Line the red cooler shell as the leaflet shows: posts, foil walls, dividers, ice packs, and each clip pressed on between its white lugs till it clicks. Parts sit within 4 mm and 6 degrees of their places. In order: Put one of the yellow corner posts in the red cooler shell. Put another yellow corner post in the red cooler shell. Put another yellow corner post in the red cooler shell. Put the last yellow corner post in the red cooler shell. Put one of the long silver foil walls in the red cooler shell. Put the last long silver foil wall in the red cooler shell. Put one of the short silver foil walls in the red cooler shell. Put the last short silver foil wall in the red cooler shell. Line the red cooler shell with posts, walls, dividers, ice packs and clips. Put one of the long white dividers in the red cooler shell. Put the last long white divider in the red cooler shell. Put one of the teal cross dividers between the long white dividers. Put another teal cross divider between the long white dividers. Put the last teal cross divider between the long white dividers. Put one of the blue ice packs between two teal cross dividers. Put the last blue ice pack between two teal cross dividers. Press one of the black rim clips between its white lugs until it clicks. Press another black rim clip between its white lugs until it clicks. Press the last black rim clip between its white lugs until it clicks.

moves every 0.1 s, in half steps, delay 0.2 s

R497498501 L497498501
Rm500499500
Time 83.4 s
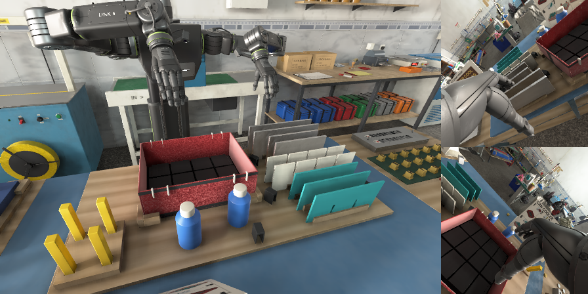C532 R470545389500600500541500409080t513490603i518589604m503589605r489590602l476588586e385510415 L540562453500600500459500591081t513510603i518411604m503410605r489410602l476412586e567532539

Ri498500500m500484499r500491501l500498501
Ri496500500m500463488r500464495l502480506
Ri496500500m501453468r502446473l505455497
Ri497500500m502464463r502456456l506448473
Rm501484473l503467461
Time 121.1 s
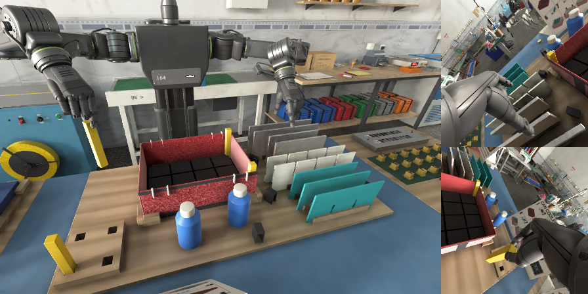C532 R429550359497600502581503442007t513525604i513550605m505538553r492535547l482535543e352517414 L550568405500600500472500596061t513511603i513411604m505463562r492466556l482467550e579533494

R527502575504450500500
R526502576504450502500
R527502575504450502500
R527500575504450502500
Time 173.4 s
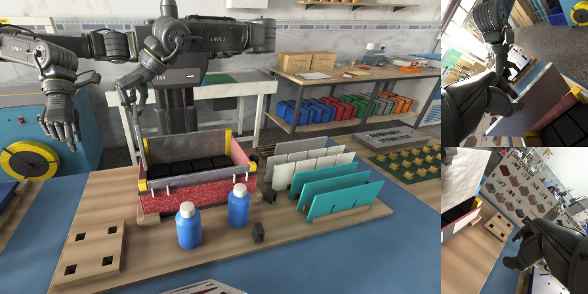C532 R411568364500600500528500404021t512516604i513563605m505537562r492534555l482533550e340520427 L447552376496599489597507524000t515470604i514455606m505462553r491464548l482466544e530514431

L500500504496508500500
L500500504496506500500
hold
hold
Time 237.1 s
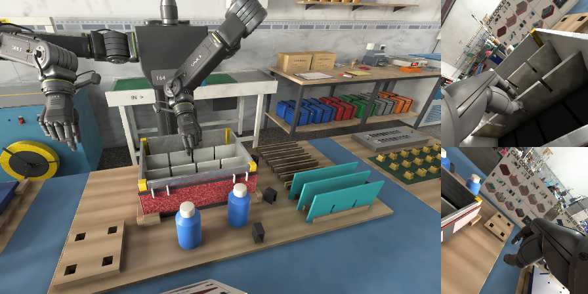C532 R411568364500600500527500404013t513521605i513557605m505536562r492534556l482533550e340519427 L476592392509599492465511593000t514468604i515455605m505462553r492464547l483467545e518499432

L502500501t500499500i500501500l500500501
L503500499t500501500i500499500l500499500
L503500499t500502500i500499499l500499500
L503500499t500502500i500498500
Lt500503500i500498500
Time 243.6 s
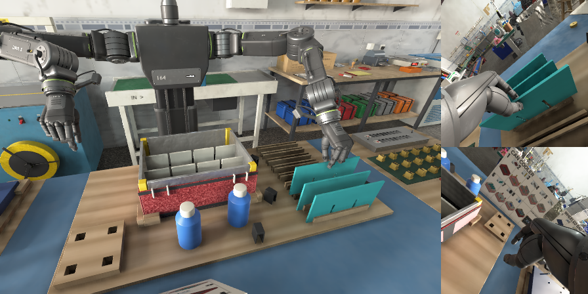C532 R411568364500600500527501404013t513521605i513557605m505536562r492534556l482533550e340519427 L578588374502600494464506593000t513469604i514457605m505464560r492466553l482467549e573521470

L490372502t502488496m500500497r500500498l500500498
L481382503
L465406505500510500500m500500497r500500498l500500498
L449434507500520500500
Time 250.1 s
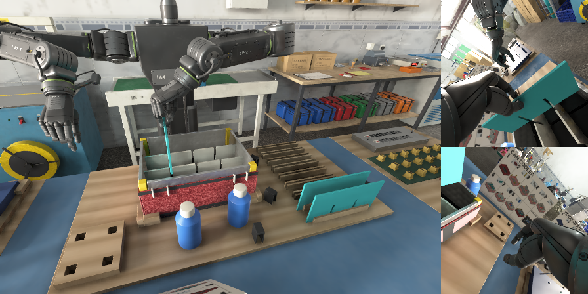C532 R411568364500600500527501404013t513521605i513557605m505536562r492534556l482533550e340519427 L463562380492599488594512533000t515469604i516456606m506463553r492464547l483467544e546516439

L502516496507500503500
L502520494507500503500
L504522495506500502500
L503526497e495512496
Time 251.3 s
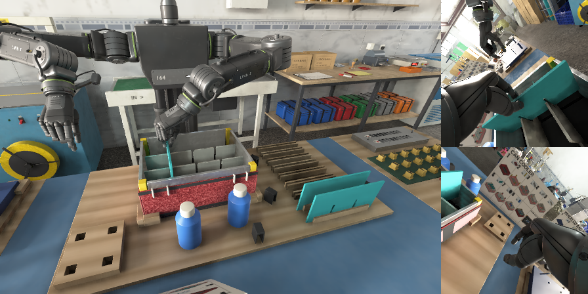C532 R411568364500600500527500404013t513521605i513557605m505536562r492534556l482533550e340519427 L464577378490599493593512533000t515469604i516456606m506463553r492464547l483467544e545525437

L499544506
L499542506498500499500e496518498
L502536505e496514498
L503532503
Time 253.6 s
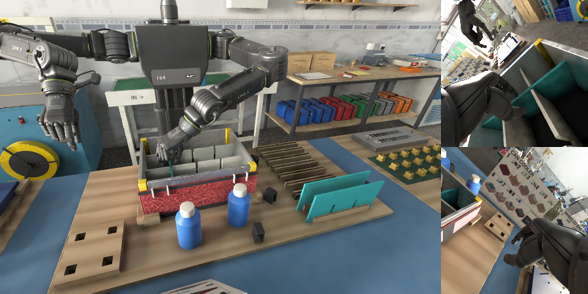C532 R411568364500600500527500404013t513521605i513557605m505536562r492534556l482533550e340519427 L464592378490599492594512533015t514480605i514440605m506464558r492466551l482467547e543533436

Lr500500502l500500502
L501496503r500500502
L501488503
L501474503l500500501
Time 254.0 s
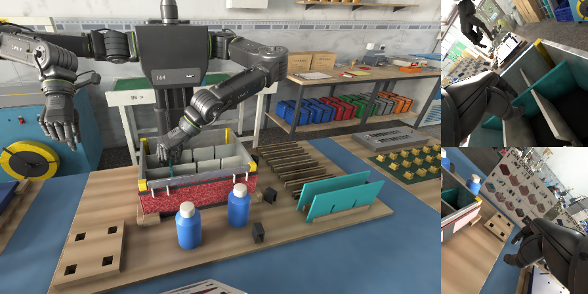C532 R411568364500600500527500404013t513521605i513557605m505536562r492534556l482533550e340519427 L464592378490599492594512533012t513478605i513443606m506464562r492466553l482467548e543533436

L503452503r500501501
L503426503
Re501500498 L507416503500498500500e509454504
L516424503502494501500e512458507
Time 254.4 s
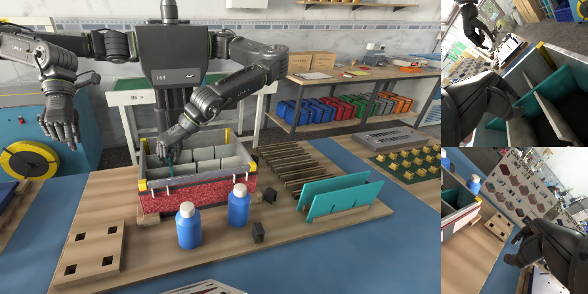C532 R411568364500600500527500404013t513521605i513557605m505536562r492534556l482533550e340519427 L464590378490599492594512533012t513478605i512443606m506464562r492466555l482467550e544532437

L536442498502488501500e523464517
L559464495502478501500e535470526
L585480490502468501500
L605492488502458501500
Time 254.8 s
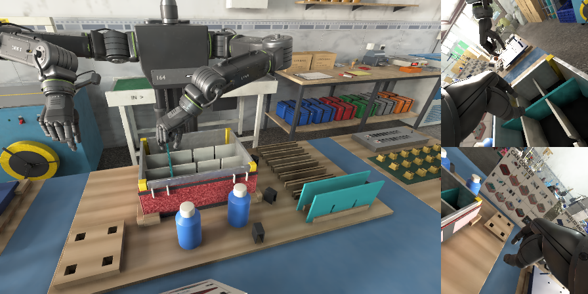C532 R411568364500600500527501404013t513521605i513557605m505536562r492534556l482533550e340519427 L466577378491599492592512536012t513478605i512443606m506464562r492467555l482467550e546524438

L617496487502454501500
L623500487502452501500e552480551
L624498485502452501500e548480551
L624500485503452499500e542482549
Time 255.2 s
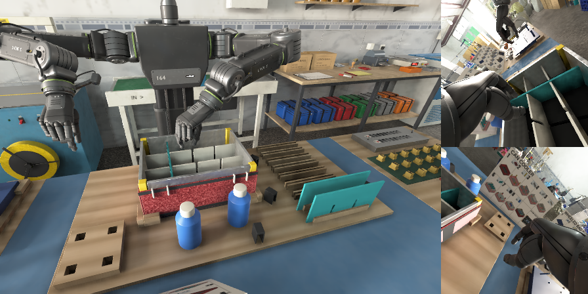C532 R411568364500600500527501404013t513521605i513557605m505536562r492534556l482533550e340519427 L481575376492599492583512555012t513478605i512443606m506464562r492467555l482467550e555521445

L624500485503452499500e539488547
L626500486503452499500e535490545
L626498486502452501500e531490544
L626498486502450501500
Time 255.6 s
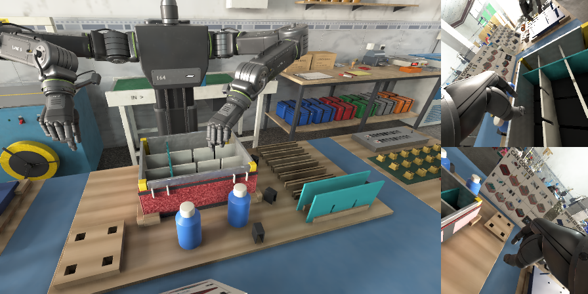C532 R411568364500600500527500404013t513521605i513557605m505536562r492534556l482533550e340519427 L499575374493599491567511573012t513478605i512443606m506464562r492467555l482467550e562518454

L624498484502450501500
L624500484503452499500
L624500484503452499500
L624500485503452499500e510496517
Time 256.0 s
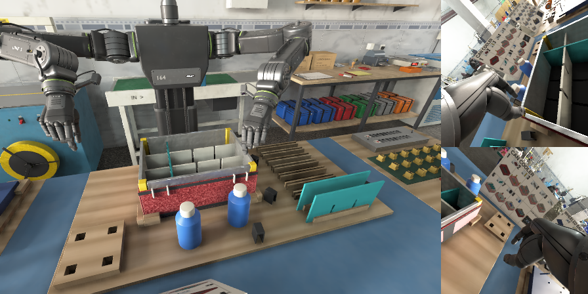C532 R411568364500600500527500404013t513521605i513557605m505536562r492534556l482533550e340519427 L522575371495599491542511590012t513478605i512443606m506464562r492467555l482467550e567516461

L624498485503450499500
L624498485501452498500
L624498485501452498500
L624498484501452498500
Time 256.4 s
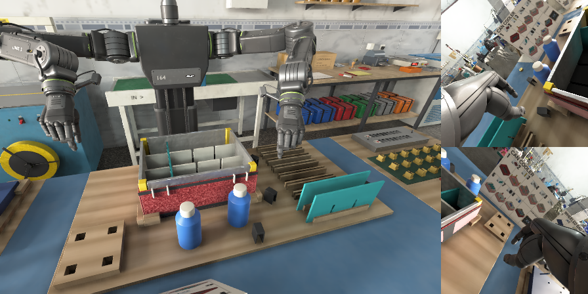C532 R411568364500600500527500404013t513521605i513557605m505536562r492534556l482533550e340519427 L542575369497600491516509598012t513478605i512443606m506464562r492467555l482467550e570516465

L623500483503452499500e493500491
L620500484503452499500
L608502485503456499500
L589508490501460498500
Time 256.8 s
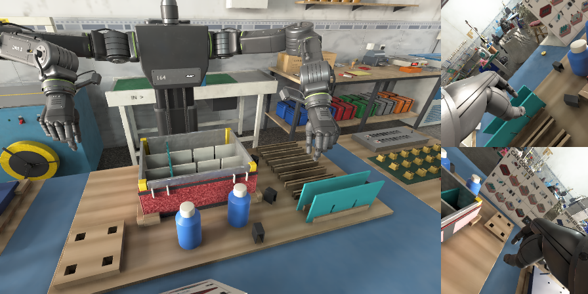C532 R411568364500600500527500404013t513521605i513557605m505536562r492534556l482533550e340519427 L563575366500600492489508599012t513478605i512443606m506464562r492467555l482467550e570517466

L564522493501472498500
L541542496
L520562498
L509574499498498499500
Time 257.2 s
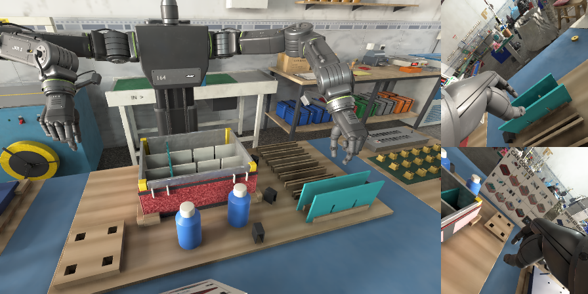C532 R411568364500600500527500404013t513521605i513557605m505536562r492534556l482533550e340519427 L579576364501600494466506594012t513478605i512443606m506464562r492467555l482467550e569518463

L502574501498498499500e490530483
L501564503
L498544504
L498524504
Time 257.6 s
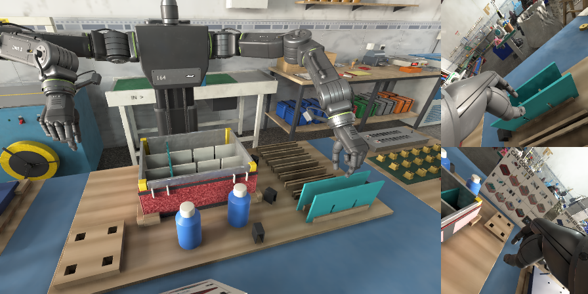C532 R411568364500600500527500404013t513521605i513557605m505536562r492534556l482533550e340519427 L582587363501600494464506593012t513478605i512443606m506464562r492467555l482467550e568523460

hold
hold
hold
hold
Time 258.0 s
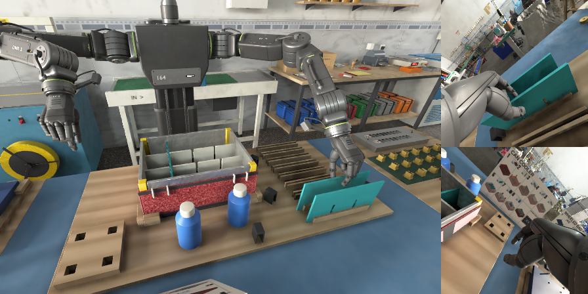C532 R411568364500600500527500404013t513521605i513557605m505536562r492534556l482533550e340519427 L582593364502600493463507593012t513478605i512443606m506464562r492467555l482467550e567525459

hold
hold
L497498503
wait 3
Lt500497500i501505500
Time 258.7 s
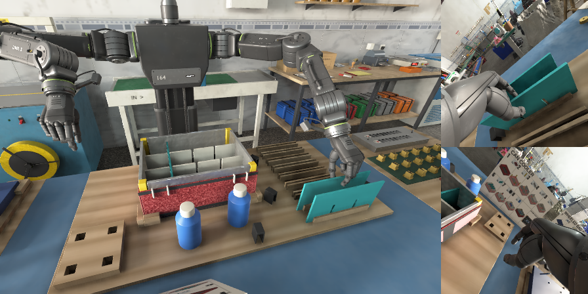C532 R411568364500600500527500404013t513521605i513557605m505536562r492534556l482533550e340519427 L582593364502600493463507593012t513478605i512443606m506464562r492467555l482467550e567525459

Lt500495500i501507500
Lt500495500i501508500
Lt500495500i501508500
Lt500495500i501507499
Lt500495500i501507499
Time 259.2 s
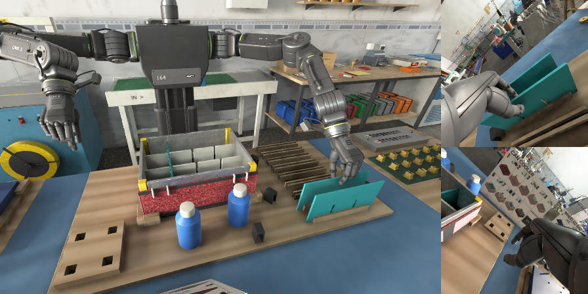C532 R411568364500600500527500404013t513521605i513557605m505536562r492534556l482533550e340519427 L582593364502600493463507593004t513474605i513450606m506464562r492467555l482467550e567525459

L499496502t499495500
L499480502t500497499
L499460502t501493497i501508497m500500499r500500499l500500499
L499432502t501489496i501512495m500500497r500500497l501500498
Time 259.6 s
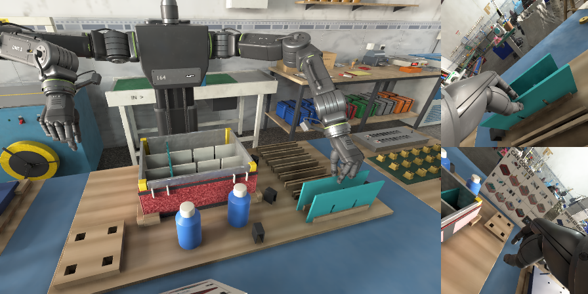C532 R411568364500600500527500404013t513521605i513557605m505536562r492534556l482533550e340519427 L582593364502600493463507593000t513470605i514455606m506464562r492467555l482467550e567525459

L498406504t501488496i502512495
L498384504t501487496i502512495m500500497l501499498e503452512
L498370504m500500497r500500498l501500498e500444511
L489372504r500500498
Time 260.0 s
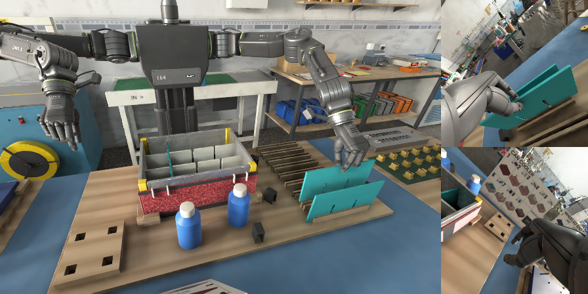C532 R411568364500600500527501404013t513521605i513557605m505536562r492534556l482533550e340519427 L582582363502600493463507593000t513470604i514457605m506464559r492467553l482467548e568522461

L482382506500502500500m500500497r500500498l500500498
L467408510500510500500
L455434513500522500500m500500497r500500498l500500498
L436460518500534500500
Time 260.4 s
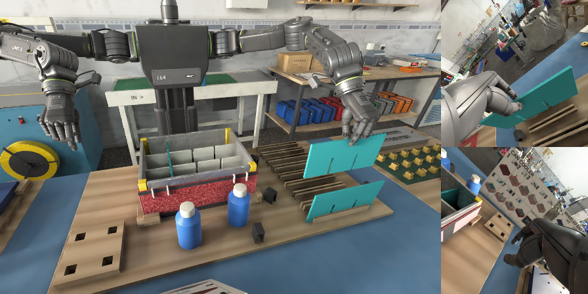C532 R411568364500600500527501404013t513521605i513557605m505536562r492534556l482533550e340519427 L580562364502600493464507593000t512469605i514457605m506464556r492467551l483467546e568513464

L417476521498542499500
L403488524498546499500m500499499r500499499l500499499
L395494527498548499500e507498514
L392498528498548499500e504496511
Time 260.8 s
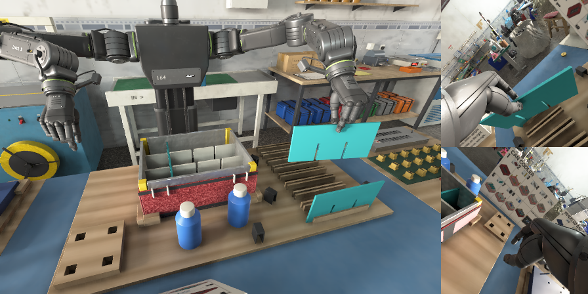C532 R411568364500600500527501404013t513521605i513557605m505536562r492534556l482533550e340519427 L569555366501600492481508598000t512469605i514457605m506464554r492467549l482467544e570510467

L392498528498550499500t502488495r499499499l500499499
L392500528499550502500
L392500528499550502500
L391500527497550501500
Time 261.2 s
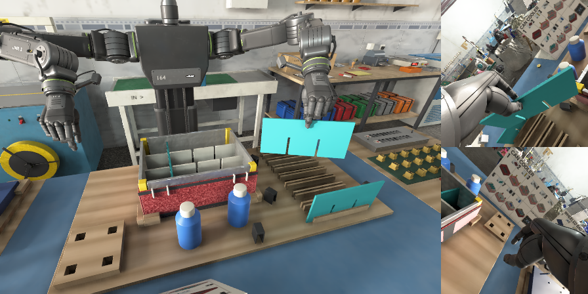C532 R411568364500600500527501404013t513521605i513557605m505536562r492534556l482533550e340519427 L552555370500600491509509599000t512469604i514457605m506463553r492465548l482466543e571510470

L391500527497550501500t502488496r500499499
L391500527497550501500e491502481
L391500527498550499500
L392502528500548500500
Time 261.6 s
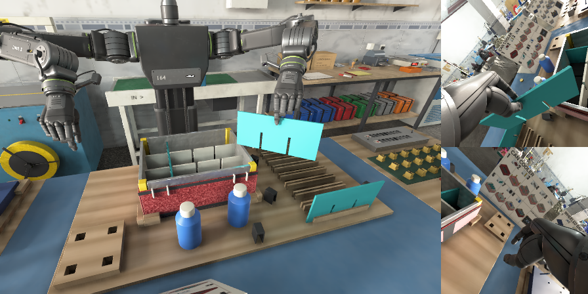C532 R411568364500600500527501404013t513521605i513557605m505536562r492534556l482533550e340519427 L534555374498599490536510593000t513469604i514457605m506463553r491465547l482465543e571511469

L392500528500548500500
L392500528497550501500
L391500527497550501500
L392500528497550501500e473506456
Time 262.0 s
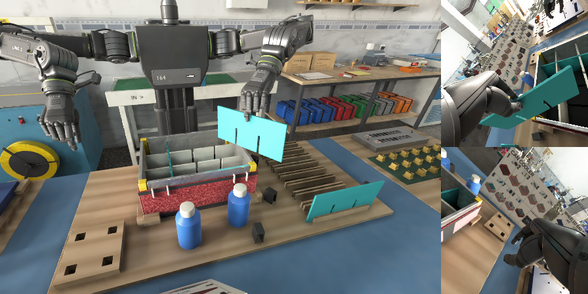C532 R411568364500600500527501404013t513521605i513557605m505536562r492534556l482533550e340519427 L517555377496599491559510580000t513469604i514457605m506463553r491464547l482465543e569511465

L393500526498548499500e467502451
L393500526498548499500e465506450
L398500526498546499500e463512449
L409500524499542502500e465512455
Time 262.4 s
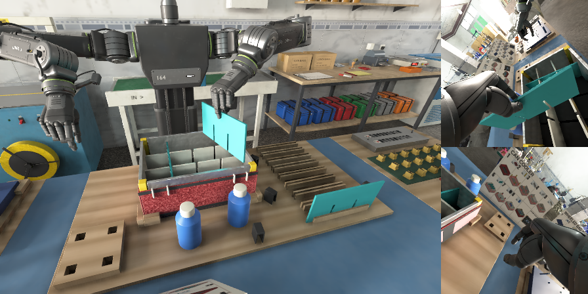C532 R411568364500600500527500404013t513521605i513557605m505536562r492534556l482533550e340519427 L499555381494599491579510560000t513469604i514457605m506463553r491464547l482465543e565512459

L426500521499536502500
L448506515499524502500
L469514511499514502500
L486514507
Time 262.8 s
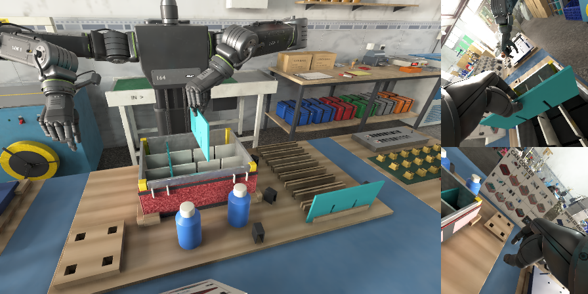C532 R411568364500600500527501404013t513521605i513557605m505536562r492534556l482533550e340519427 L484555384492599492591510540000t513469604i514457605m506463553r491464547l482465543e559513451

hold
hold
hold
hold
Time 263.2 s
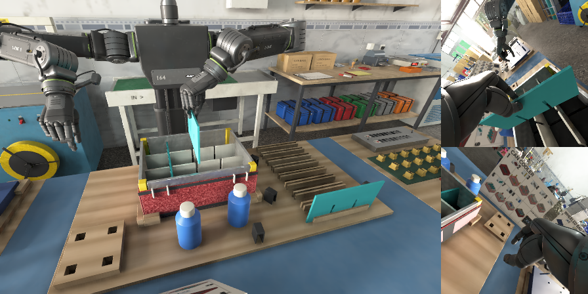C532 R411568364500600500527500404013t513521605i513557605m505536562r492534556l482533550e340519427 L481557385491599492593511536000t513469604i514457605m506463553r491464547l482465543e558515449

hold
hold
hold
L503500503
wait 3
Lt503487496r500499500l501501501
hold
hold
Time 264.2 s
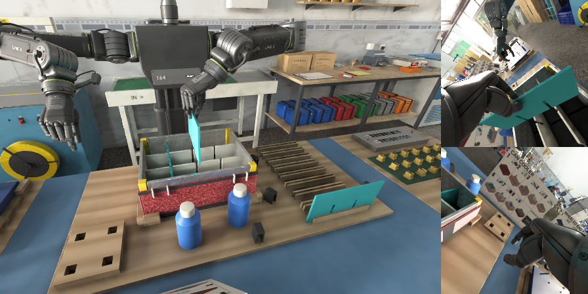C532 R411568364500600500527500404013t513521605i513557605m505536562r492534556l482533550e340519427 L481557385491599492593511536000t513469604i514457605m506463553r491464547l482465543e558515449

Ll501501501
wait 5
L497498501502500496500
L496500500503498493500
L496506500
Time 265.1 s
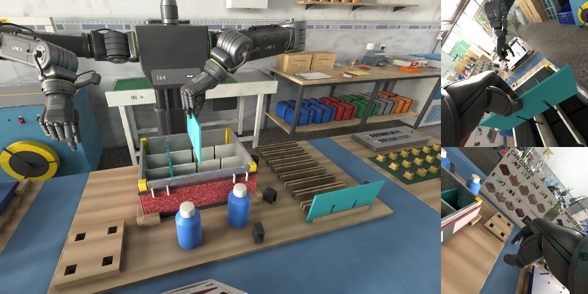C532 R411568364500600500527500404013t513521605i513557605m505536562r492534556l482533550e340519427 L481557385491599492593511536000t513469604i514457605m506463553r492464547l483467544e558515449

L497512501
L501518503
L503520503
L501518507
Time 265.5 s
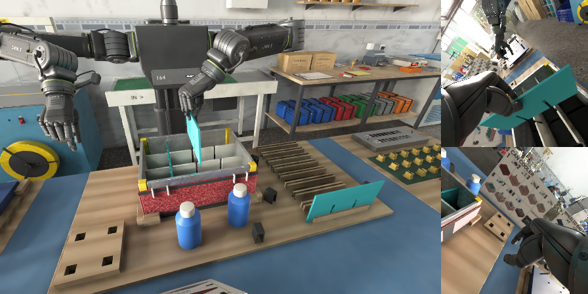C532 R411568364500600500527500404013t513521605i513557605m505536562r492534556l482533550e340519427 L481559385494600493592508537000t513469604i514457605m506463553r492464547l483467544e557514448

L500514511
L499510508
L500508504502500501500
L503512499504500500500
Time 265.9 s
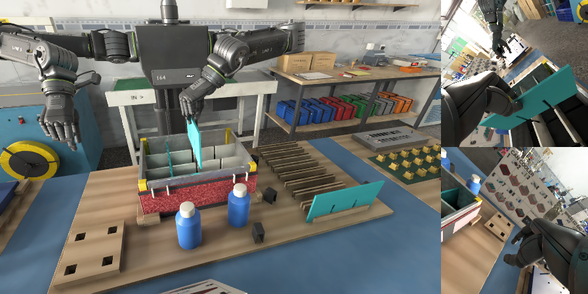C532 R411568364500600500527501404013t513521605i513557605m505536562r492534556l482533550e340519427 L481562385495600493593508537000t513469604i514457605m506463553r492464547l483467544e557515448

L502516496508500501500
L502520494508500501500
L502522496506500502500
L503526497504500502500
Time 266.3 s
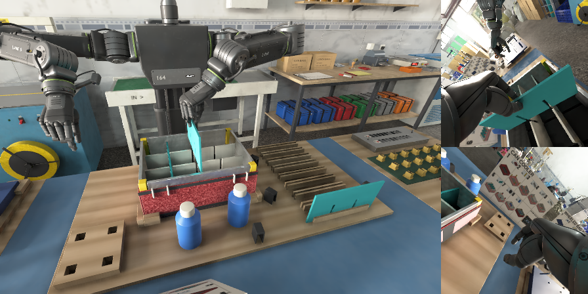C532 R411568364500600500527500404013t513521605i513557605m505536562r492534556l482533550e340519427 L481564385494600496592507537000t513469604i514457605m506463553r492464547l483467544e557517447

L503530499e494510493
L502542501
L502554501
L501556503
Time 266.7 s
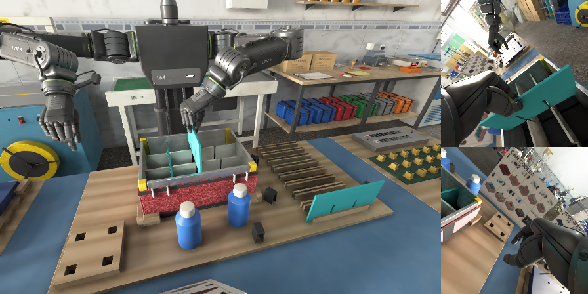C532 R411568364500600500527500404013t513521605i513557605m505536562r492534556l482533550e340519427 L481569384493600499592507537000t513469604i514457605m506463553r492464547l483467544e556519446

L503550503
L503544503
L501538503
L501540503
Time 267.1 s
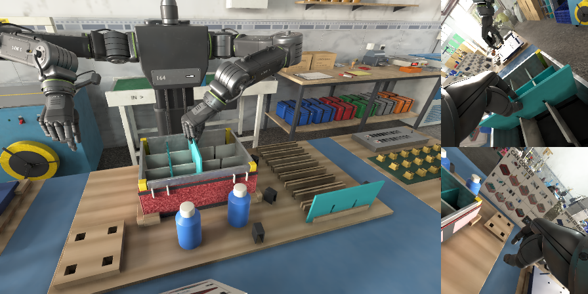C532 R411568364500600500527500404013t513521605i513557605m505536562r492534556l482533550e340519427 L481578384493600499592507537000t513469604i514457605m506463553r492464547l483467544e556523446

L500544504
L500544504
L500538504
L501530503
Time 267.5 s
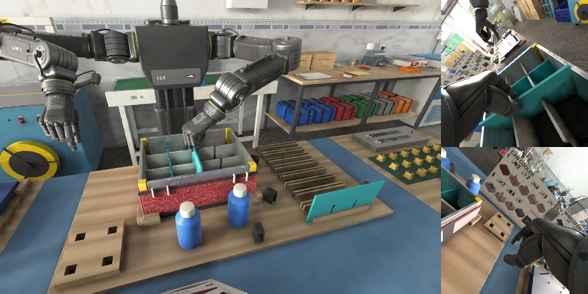C532 R411568364500600500527500404013t513521605i513557605m505536562r492534556l482533550e340519427 L481585384493600499592507538000t513469604i514457605m506463553r492464547l483467544e555527445

L503526503e495508496
L502524501e493510495
L502520501
hold
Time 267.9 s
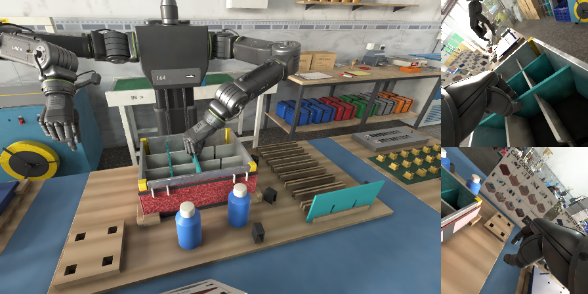C532 R411568364500600500527500404013t513521605i513557605m505536562r492534556l482533550e340519427 L481590384493600499592507537000t513469604i514457605m506463553r492464547l483467544e555530445

hold
L501500503
hold
L501500503
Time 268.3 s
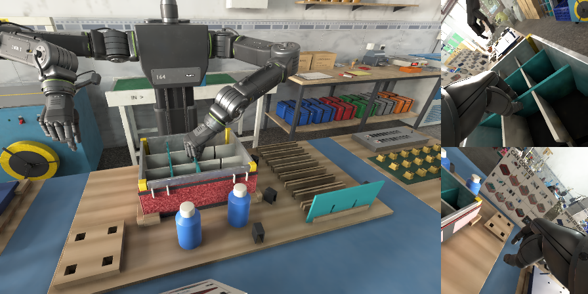C532 R411568364500600500527501404013t513521605i513557605m505536562r492534556l482533550e340518427 L481592384493600499592507538000t513469604i514457605m506463553r492464547l483467544e554531445

hold
R509498499498498499500t500495500i500505500 Lt501493498i501506498l500500501
R523500492t500490500i500511500 Lt500501500i500501500l500500501
R547502481500494500500t500489500i500511500 Li500499500l501500500
R572504470500492500500 Lt500502500i500499500l500500499
R593506459500490500500 Lt501502500i500498500
R610506451498488499500e591474419 L501498503t500502500i499495500
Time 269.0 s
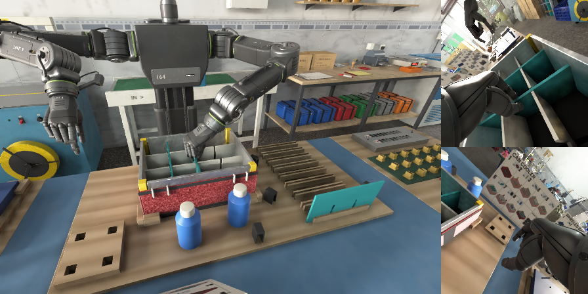C532 R415569362500600500529500404028t513511605i513568605m505536562r492534556l482533550e342518424 L481592384493600499592507538000t513471605i514456606m506463553r492464547l483467545e554531445

R620508449498488499500 L503488503t500508500i498484500m500501503r500502502l500500502
R625508447498488499500 L503472503i498479499m500501506r500501503l500500503
R628506446498486499500 L501446503t500505500i499487499m500501506r500502505l501501503
R628506446498486499500e581500454 L501424503t500501500i500498499m500500502r500500504l500499503e503460503
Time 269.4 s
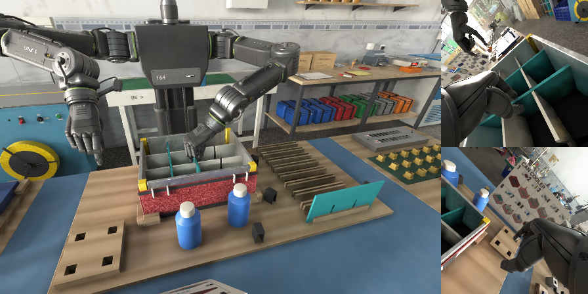C532 R433570354500600501535501406031t513509605i513569605m505536562r492534556l482533550e355514412 L481592384493600499592507538007t513476605i513449607m506463555r492465548l482467545e555531445

R626508445498486499500e624502444 L506416501500498500500t500499500m500500504r500500502l500500502e504454506
R626508445498486499500e629504453 L516424498502494501500m500499503r500500502l500500502
R628508446498486499500 L536444492502484501500i500502500
R628506446496488498500 L562466483500474500500r500500502l500500501
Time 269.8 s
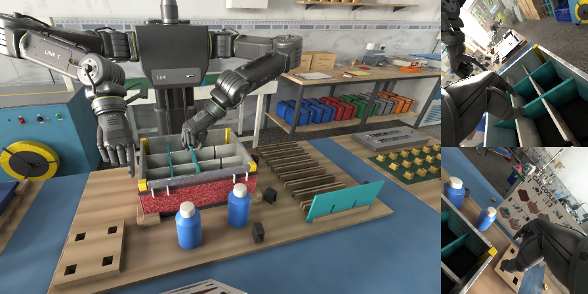C532 R451571346500600501542501409031t513509605i513569605m505536562r492534556l482533550e374513402 L482582384493600498592507538013t513479605i513442605m506464559r492465552l482467548e556526445

R619508451496488498500 L585482475500462500500l500500501
R607510454496490498500 L600494471500456500500r500500501
R582514466496492498500 L609496468500452500500e532488538
R553520477496494498500 L614498468501450498500m500500501r500501501
